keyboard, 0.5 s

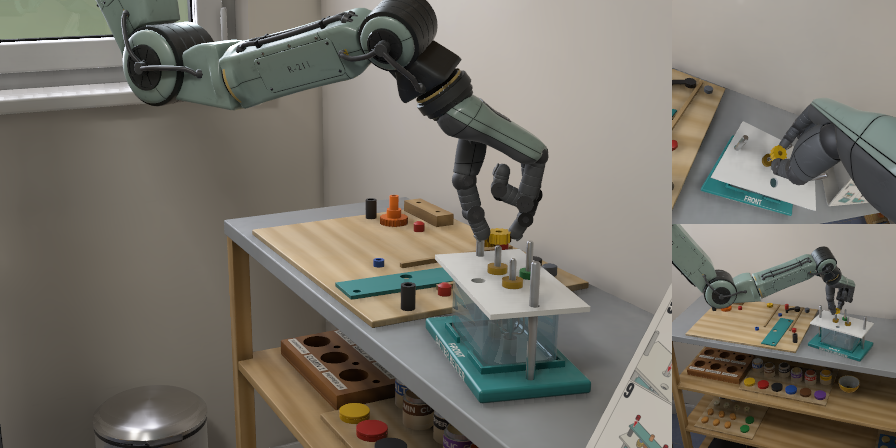R 189 317 1076, 0 100 0, 100 0 3, 10, tips 20 37 148, 21 77 149, 8 54 76, -13 51 67. Camera 477, 0 28 96, 100 1 0

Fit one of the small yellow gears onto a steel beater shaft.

> f7 x10
